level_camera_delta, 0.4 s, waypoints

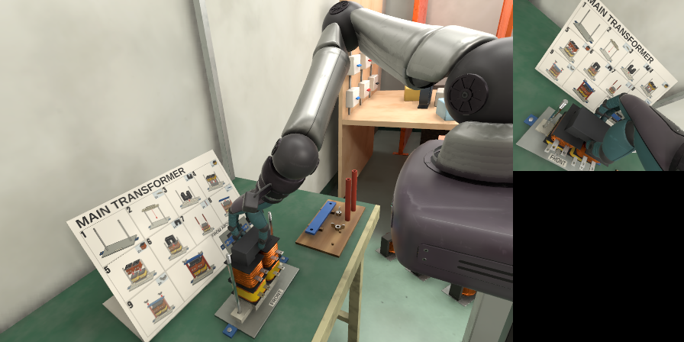R -57 382 477, 0 100 1, -83 0 56, 34, tips 15 22 124, 24 70 126, 7 70 125, -10 43 56, -22 42 51. Base. Camera 539, -5 42 91, 99 12 0

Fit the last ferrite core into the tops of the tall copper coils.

R500501501499499500501t500498500i500502500m500502500r500500500l501499501 B501500500
